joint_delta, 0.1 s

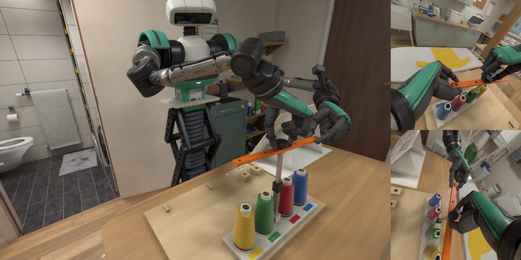R joints 71 28 -55 56 87 -73 -44, 617 -149 270, -1 0 -100, 45 89 0, 14, tips 15 26 124, 15 66 126, 6 43 74, -10 40 66, -21 39 59. L joints 61 18 -58 54 100 -40 15, 639 -31 253, -16 -80 -58, -98 20 0, 4, tips 16 -34 125, 16 -61 126, 7 -45 63, -10 -43 56, -22 -42 51. Torso joints 428. Base. Camera 842 -545 464, -78 51 -36, 56 83 -5

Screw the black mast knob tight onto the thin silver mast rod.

R493511498525487515541486t501512497i502488496m500500499r500500499l500500499 L500500500501499500501496t502483495i502517494m500500500r500500500l500500500 B500500500
